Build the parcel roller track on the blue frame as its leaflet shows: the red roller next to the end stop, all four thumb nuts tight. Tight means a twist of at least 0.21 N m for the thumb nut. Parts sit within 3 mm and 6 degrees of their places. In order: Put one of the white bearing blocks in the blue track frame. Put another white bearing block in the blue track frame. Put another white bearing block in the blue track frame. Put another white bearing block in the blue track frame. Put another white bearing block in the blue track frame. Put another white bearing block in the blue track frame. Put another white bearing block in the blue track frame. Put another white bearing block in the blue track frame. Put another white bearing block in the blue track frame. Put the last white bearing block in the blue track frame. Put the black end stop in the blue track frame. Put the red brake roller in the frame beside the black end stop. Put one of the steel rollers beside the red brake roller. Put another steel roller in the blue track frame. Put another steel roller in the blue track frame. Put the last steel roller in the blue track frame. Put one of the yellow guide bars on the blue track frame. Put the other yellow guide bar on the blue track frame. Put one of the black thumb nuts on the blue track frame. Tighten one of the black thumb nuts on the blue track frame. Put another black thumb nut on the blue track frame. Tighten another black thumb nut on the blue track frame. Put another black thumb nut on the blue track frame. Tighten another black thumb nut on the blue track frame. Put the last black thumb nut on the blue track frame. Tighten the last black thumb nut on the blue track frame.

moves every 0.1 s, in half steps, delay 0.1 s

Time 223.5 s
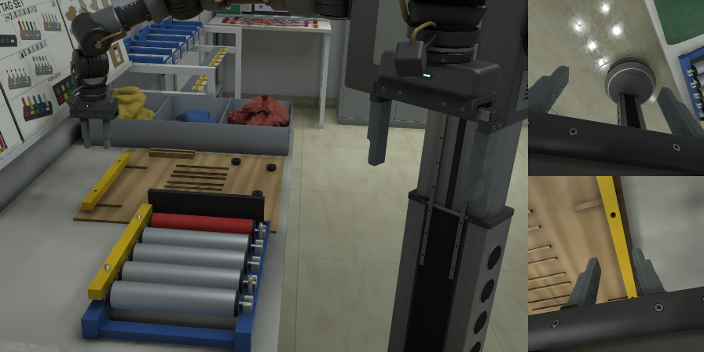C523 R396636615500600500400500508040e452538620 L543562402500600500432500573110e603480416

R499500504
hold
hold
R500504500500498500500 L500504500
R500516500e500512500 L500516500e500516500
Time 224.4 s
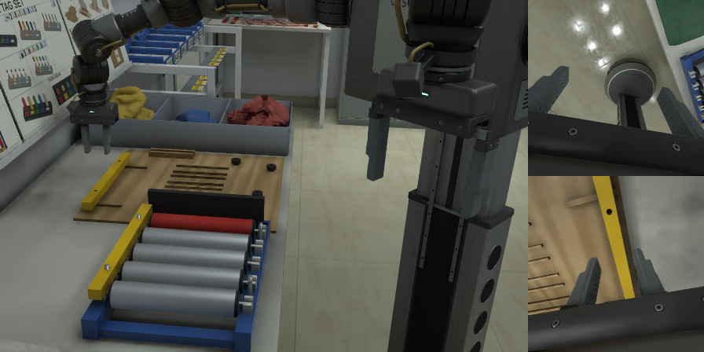C523 R396642616500600500400500507040e452544620 L543568402500600500432500573110e603486416

R500550500e500548500 L500550500e502548498
R500544498e500546502 L502544500e500546500
R500540500e501544504 L502542500e500544502
R500528500e501534506 L500528500e501534506
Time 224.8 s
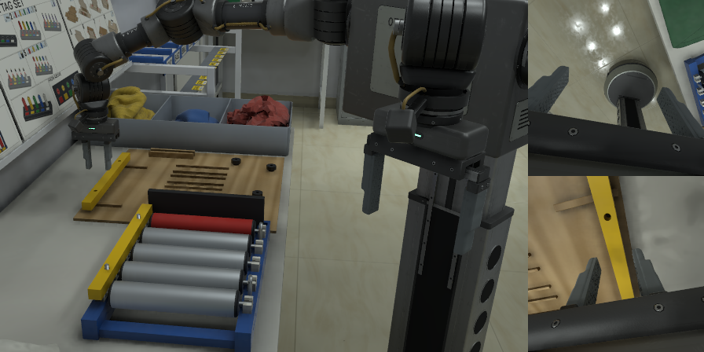C523 R396652616500600500400500507040e452554619 L543578402500600500432500573110e603496415

L500514500
hold
hold
hold
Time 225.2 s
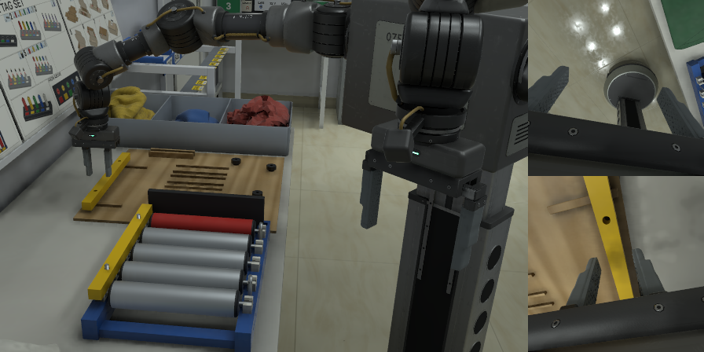C523 R395656616500600500400500507040e452558620 L543582402500600500432500573110e603500416

hold
R502514512
R504528526
R507536533
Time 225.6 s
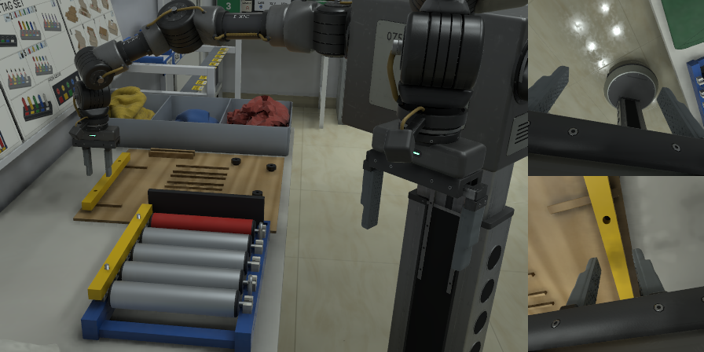C523 R396657617500600500400500507040e452560620 L543582402500600500432500573110e603500416

R504536526
R502534516
R501530510
R503518504
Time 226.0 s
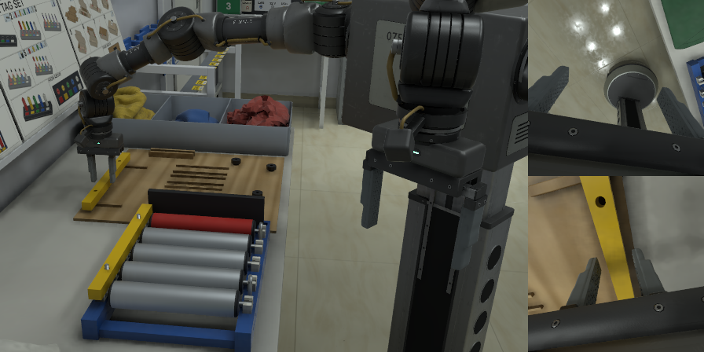C523 R396664622500600500400500507040e452564620 L543582402500600500432500573110e603500416

hold
hold
hold
hold
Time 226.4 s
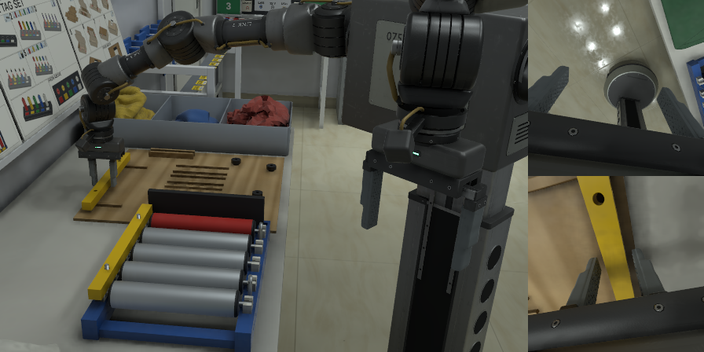C523 R397666622500600500400500507040e452565619 L543582402500600500432500573110e603500416

R500500498500502500460
hold
R500500500
hold
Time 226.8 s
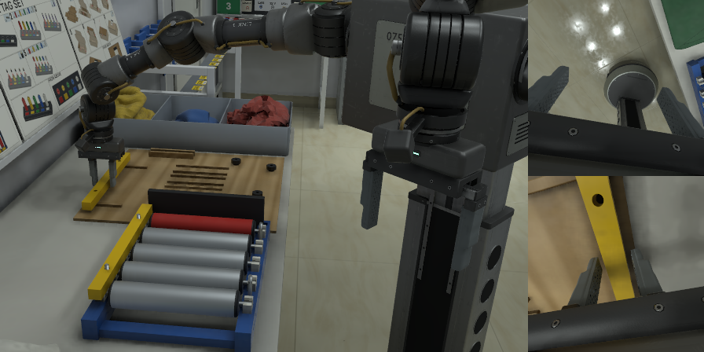C523 R397666622500600500400500508024e452565619 L543582402500600500432500573110e603500416

hold
hold
R500486500
R502462498
R508432489
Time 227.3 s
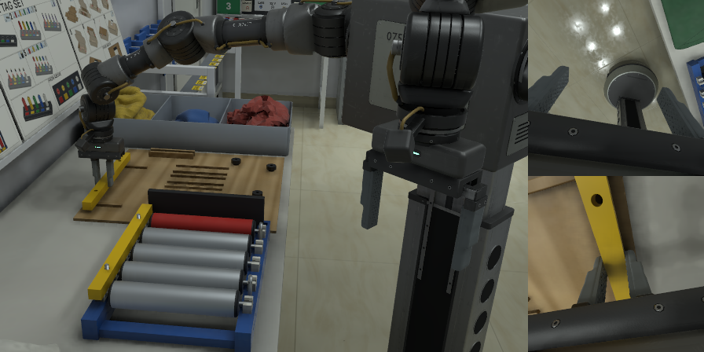C523 R397665622500600500400500508023e452565619 L543582402500600500432500573110e603500416

R521408477
R535402461
R549414447
R561432431
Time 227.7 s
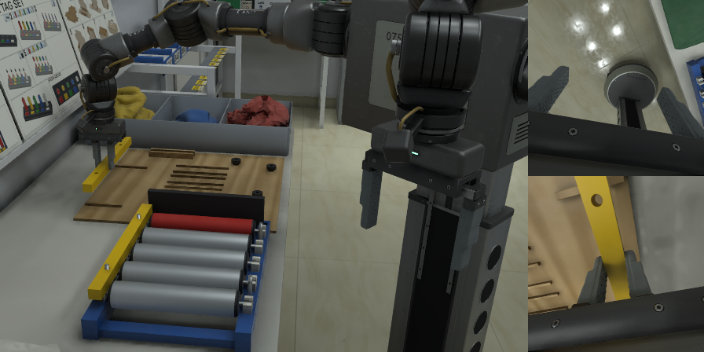C523 R401648617499600500400499508023e457552631 L543582402500600500432500573110e603500416

R569450419
R574468413
R576482410
R578490408
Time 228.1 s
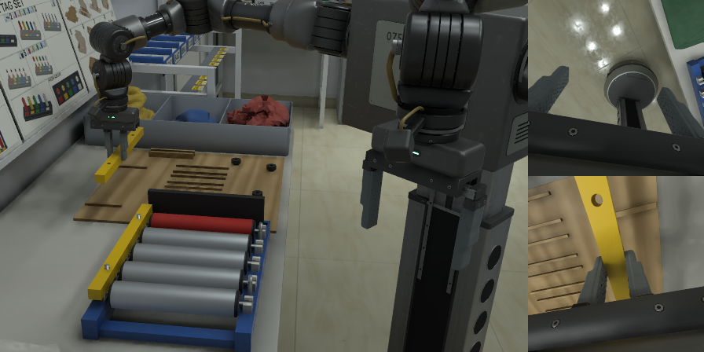C523 R413639604499600500400499508023e460550636 L543582402500600500432500573110e603500416

R578494408
R580496408e486488474
R580498408
R580498408
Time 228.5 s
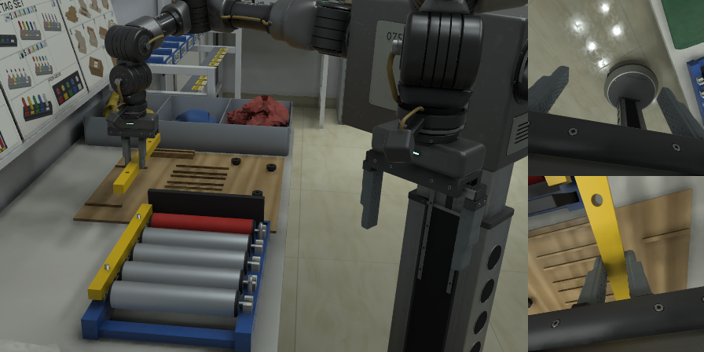C523 R428638586499600500400499508023e458550634 L543582402500600500432500573110e603500416

R582498408
R580498408
R580498408
R580498408
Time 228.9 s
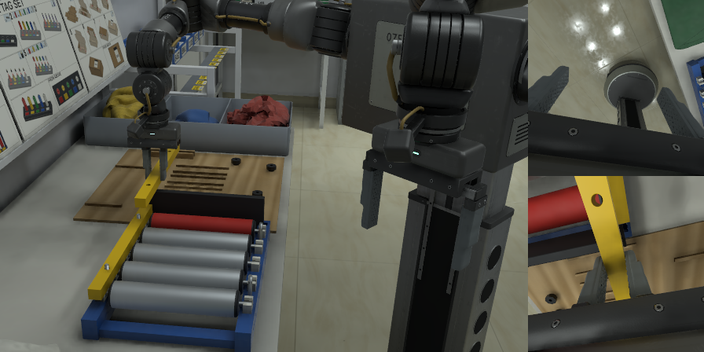C523 R443637569499600500400499508023e453548624 L543582402500600500432500573110e603500416

R580498408e470492403
R580498408500500500500e473486393
R578498410e479476382
R578498412e486474375
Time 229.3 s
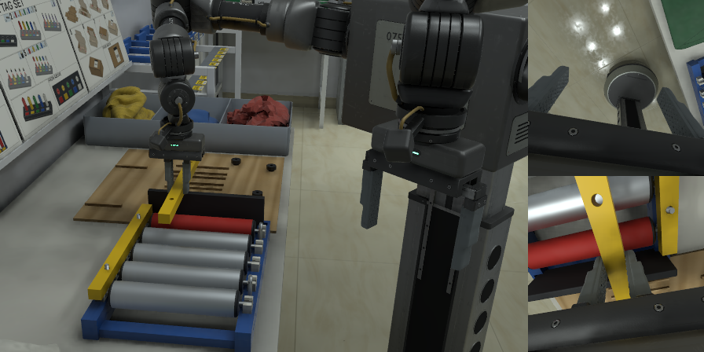C523 R458637551499600500400499508023e448546606 L543582402500600500432500573110e603500416

R578496412e495482369
R578496410500500498500e504492370
R578498410e510498373
R576498410e520496372
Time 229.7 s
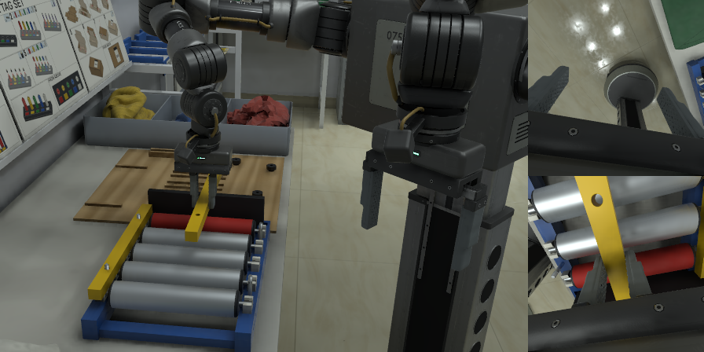C523 R474637533499600500400499508023e446543580 L543582402500600500432500573110e603500416

R576498410500500500500
R576500410
R576504412
R575510415
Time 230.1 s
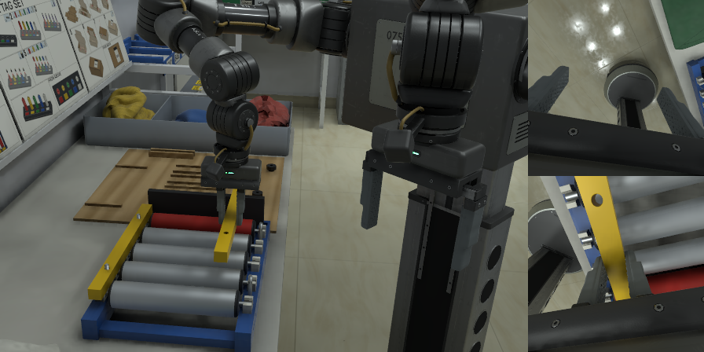C523 R489637515500600500400500509023e451543555 L543582402500600500432500573110e603500416

R570520421500502500500
R554526438
R535530461
R516526482
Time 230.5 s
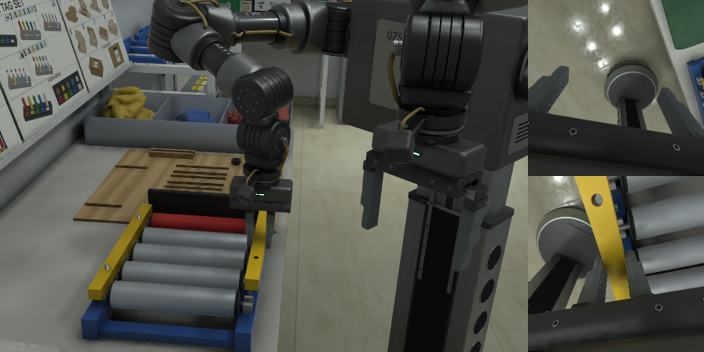C523 R503641499500600500400500510023e462548533 L543582402500600500432500573110e603500416

R505516495
R502506500
hold
hold
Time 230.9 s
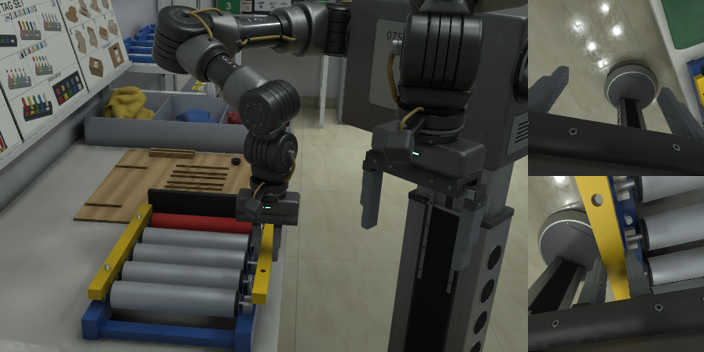C523 R504644497500600500400500510023e462550532 L543582402500600500432500573110e603500416

hold
R486500518
R473500538e479496535
R470502545e474496542
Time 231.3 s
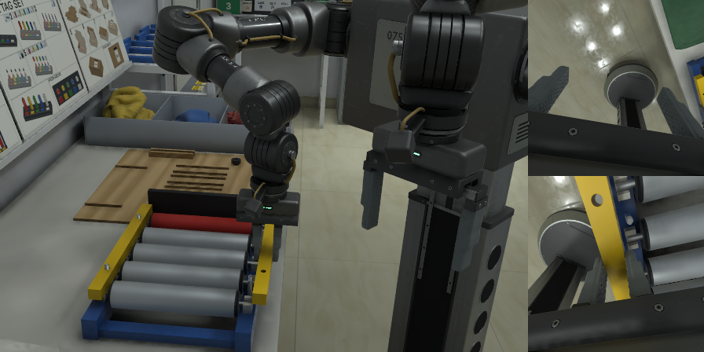C523 R504645498500600500400500510023e462550533 L543582402500600500432500573110e603500416

R477504536e477498536
R487510520e487506520
R495516509e495510507
R500518500
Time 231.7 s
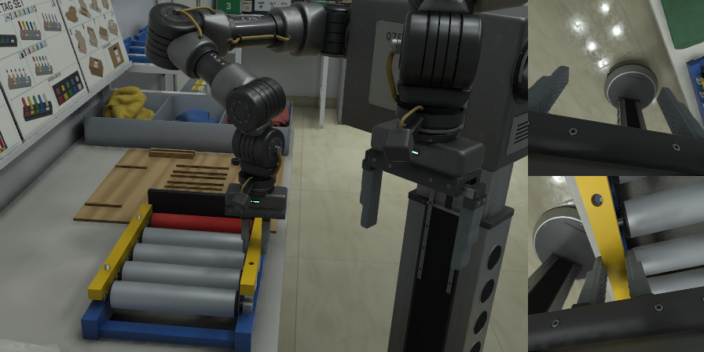C523 R499646505500600500400500510023e458550540 L543582402500600500432500573110e603500416

R500518500
R500518500
R500516500
R500510500
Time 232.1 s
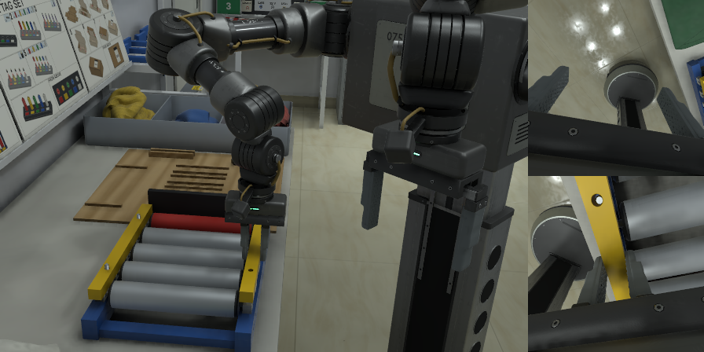C523 R499650505500600500400500510023e458553540 L543582402500600500432500573110e603500416

hold
hold
hold
hold
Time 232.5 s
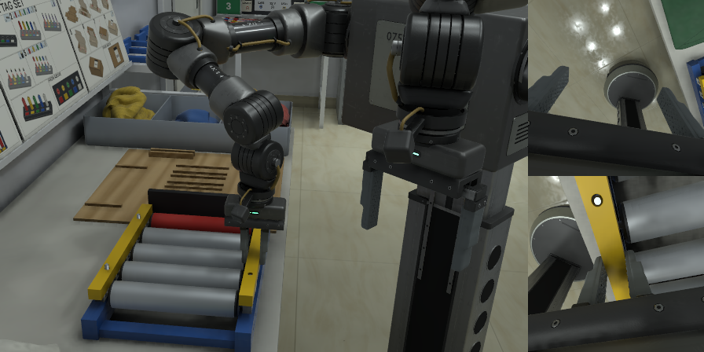C523 R499651505500600500400500510023e458554540 L543582402500600500432500573110e603500416

R500506500
R500514500
R500518500
R500516500
hold
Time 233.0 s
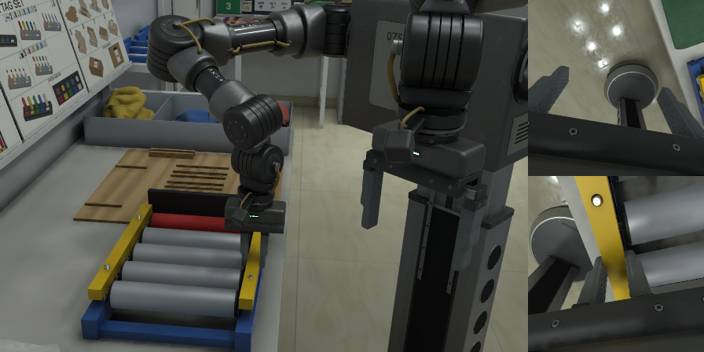C523 R499653505500600500400500510023e458556540 L543582402500600500432500573110e603500416

hold
hold
hold
R500504500500500500519
hold
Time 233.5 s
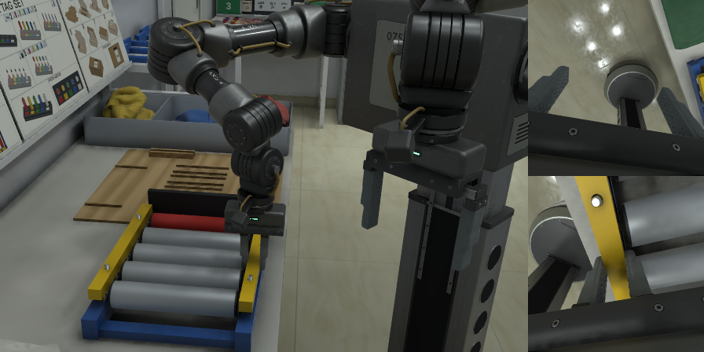C523 R499654505500600500400500510023e458557540 L543582402500600500432500573110e603500416

hold
hold
hold
hold
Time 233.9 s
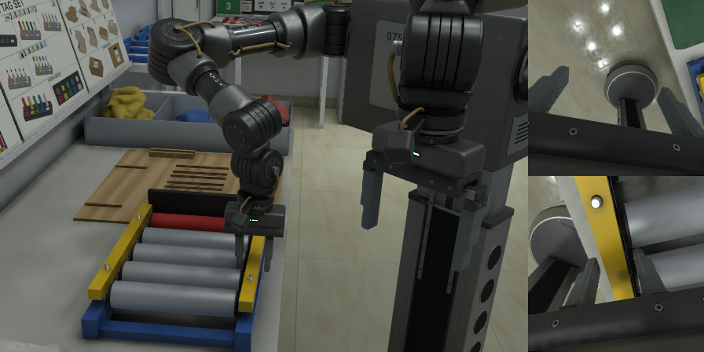C523 R499655505500600500400500510042e458557539 L543582402500600500432500573110e603500416

R500486502
R500462502
R493440509
R483430523
R466440543500502500500
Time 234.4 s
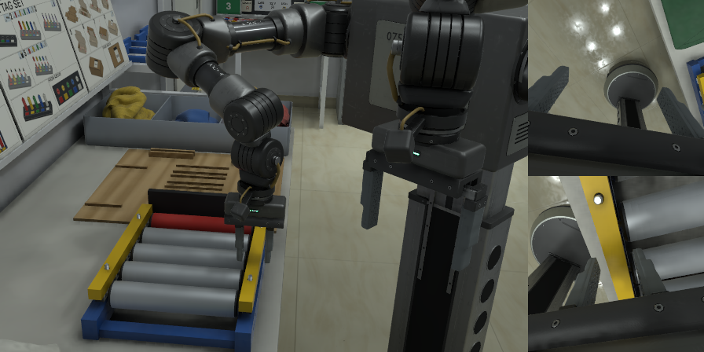C523 R498649505500600500400500510042e457553541 L543582402500600500432500573110e603500416

R449462566500506498500e464462586
R435484584500508498500
R428496591500508500500
R428502591500508500500
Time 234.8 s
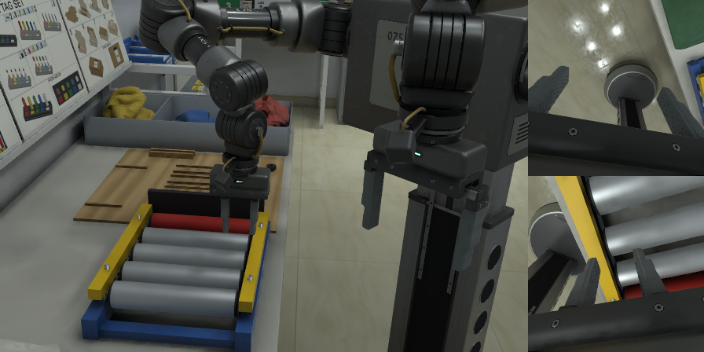C523 R489640517500600500401500513042e451545556 L543582402500600500432500573110e603500416

R428502591500508500500
R430502591500508500500
R430502591502506500500e495496624
R429502595502506500500
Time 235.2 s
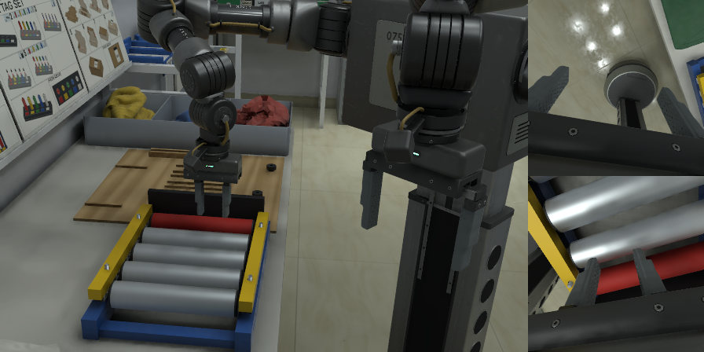C523 R475640535500600499402500518042e446546582 L543582402500600500432500573110e603500416

R431502595500508502500
R438502600500508502500
R446502603500508500500
R456502605500508500500
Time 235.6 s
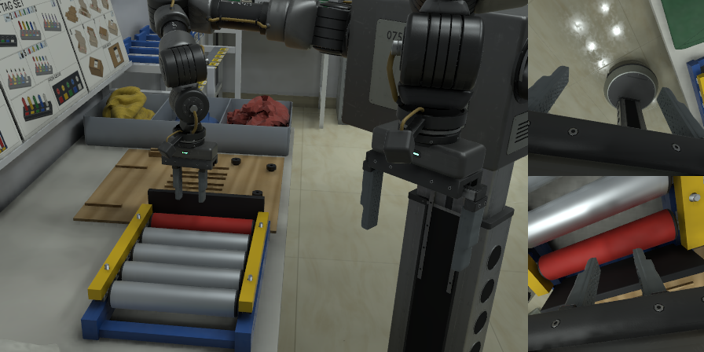C523 R460641556500600500403500523042e449547613 L543582402500600500432500573110e603500416

R466502612500510500500
R480502612500510502500
R492502616502510502500
R506502614502508500500
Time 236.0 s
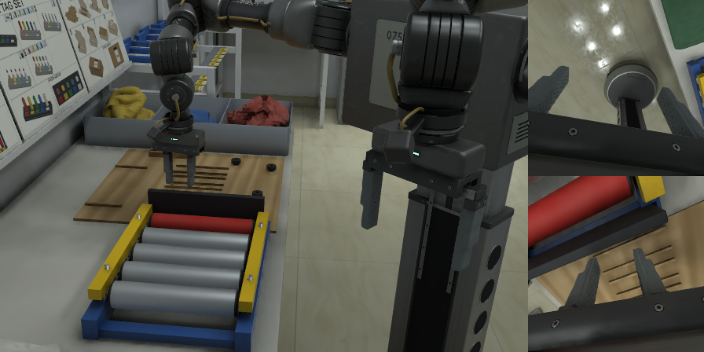C523 R454641575500600499404500529042e457549631 L543582402500600500432500573110e603500416

R518502615500508500500
R532502611500508500500
R544502607500508500500
R553502604502508500500e602514589
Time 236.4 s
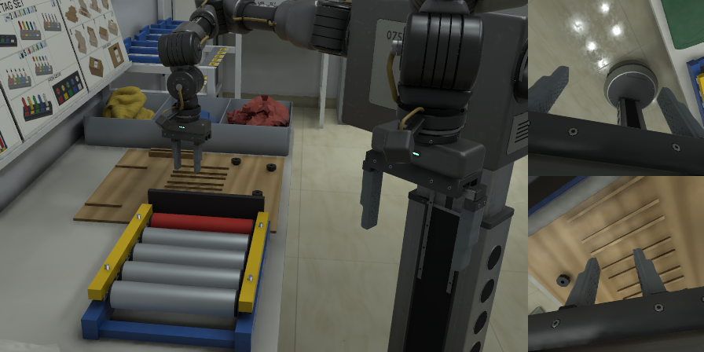C523 R457642598500600499406500534042e473554653 L543582402500600500432500573110e603500416

R561502598502508500500e602496576
R566502596502508500500e603470568
R572502591500508500500e605448558 Le500498500
R576500590500508500500e608440549
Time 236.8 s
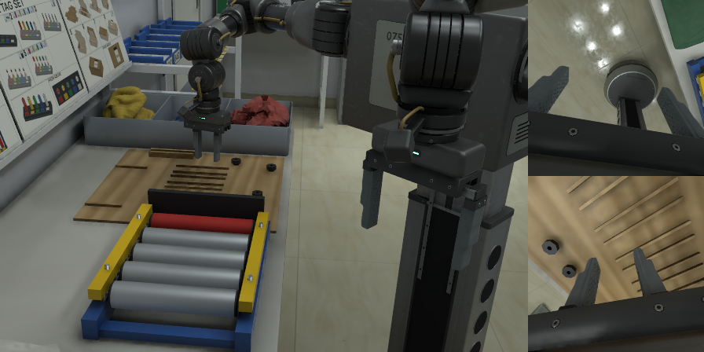C523 R469642618500600500408500539042e493554669 L543582402500600500432500573110e603500416

R578500590500506500500e617454544
R577500586500506500500e627474538
R579502586500506500500e632484530
R579506586500508500500e634488521
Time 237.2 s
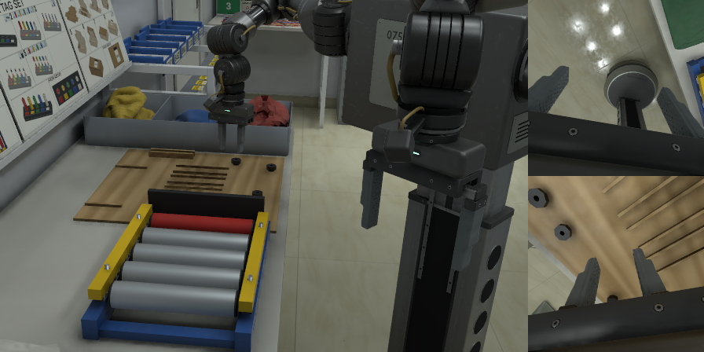C523 R483642635500600500410500543042e516545678 L543582402500600500432500573110e603500416

R579510588500508500500e633494511
R577522584500508500500e613488502
R572532581500508500500e584466496
R565546572500506500500e539460492
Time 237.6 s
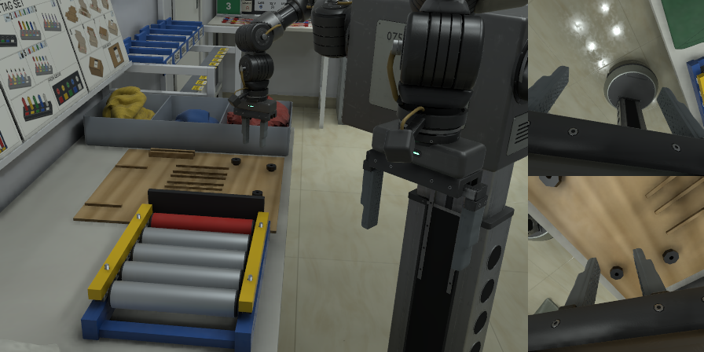C523 R499644652500600499412500548042e542543681 L543582402500600500432500573110e603500416

R553562559e503474495
R536566541e484492500
R518556524e470506502
R507536509e472508502
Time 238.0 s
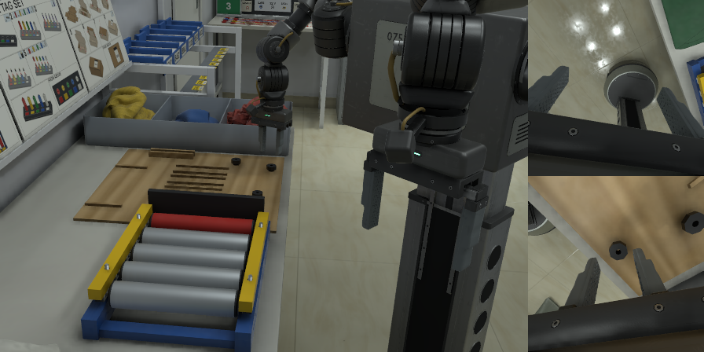C523 R509656664500600499413501550042e545538680 L543582402500600500432500573110e603500416

R502518502e482508501
R502506500502502500500
hold
hold
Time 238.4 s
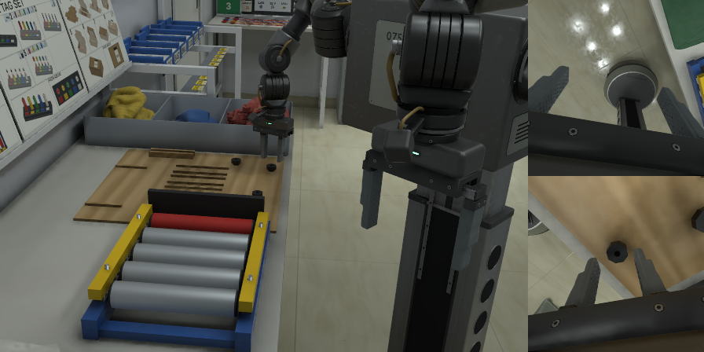C523 R510661665500600500414500550042e541539680 L543582402500600500432500573110e603500416

hold
R498518502500498500500
R498536502
R498544502
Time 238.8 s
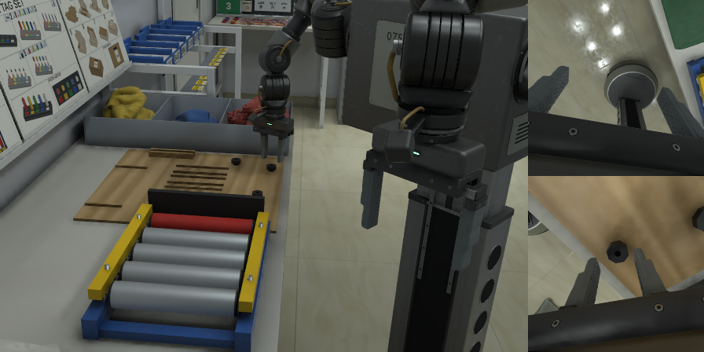C523 R510663666500600500413500550042e541542681 L543582402500600500432500573110e603500416

R500538502
R500522500
hold
hold
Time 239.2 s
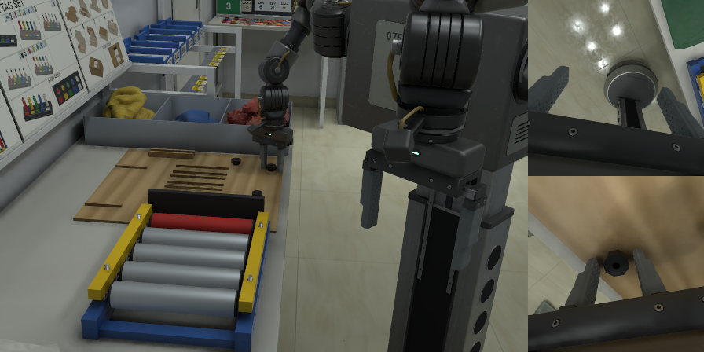C523 R510669666500600500413500550042e539546681 L543582402500600500432500573110e603500416

hold
R500500500
R500500500500500500460
R500500500500500500460
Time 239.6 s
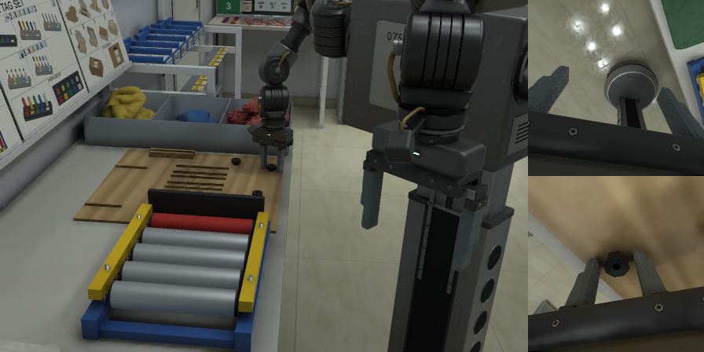C523 R510669666500600500413500550042e539546681 L543582402500600500432500573110e603500416

R500500500500500500460
R500500500500500500471
R500496500
R498474498
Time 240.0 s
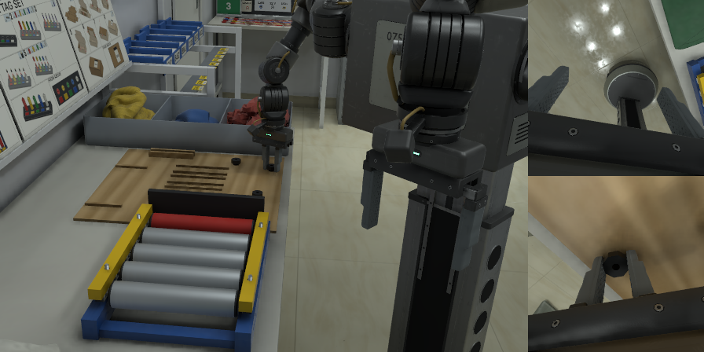C523 R510669666500600500413500550027e539547681 L543582402500600500432500573110e603500416

R497448494
R490422483e505434493
R479408469e494428489
R464410449500494500500e474432488
